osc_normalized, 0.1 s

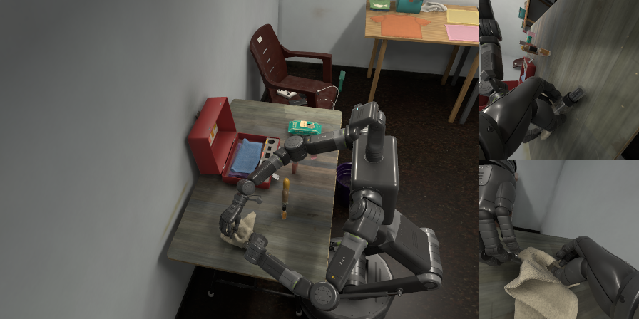R 577 194 759, -6 38 -92, 51 80 30, 9, tips 17 37 124, 22 61 126, 3 61 126, -14 65 124, -30 66 111. L 465 249 749, 42 -16 -89, 35 94 0, 27, tips 11 -26 124, 20 -66 125, 3 -69 126, -13 -67 121, -27 -64 109. Base. Camera 248 1167 2257, 19 -68 -71, -97 -23 -4

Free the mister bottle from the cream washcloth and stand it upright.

[-0.012, 0.009, 0.000, 0.000, 0.000, 0.000, 0.01, -0.001, -0.013, -0.003, -0.006, 0.006, -0.009, 0.004, 0.015, -0.003, 0.000, 0.000, 0.000, 0.000, 0.000, 0.000, 0.000, 0.000, 0.000, 0.000, 0.000, 0.000, 0.75, 0.000, 0.000, 0.000, 0.000, 0.000, 0.000, 0.001, -0.008, 0.007, 0.000, 0.000, 0.000, 0.000, 0.000, 0.000, 0.000, 0.000, 0.000]
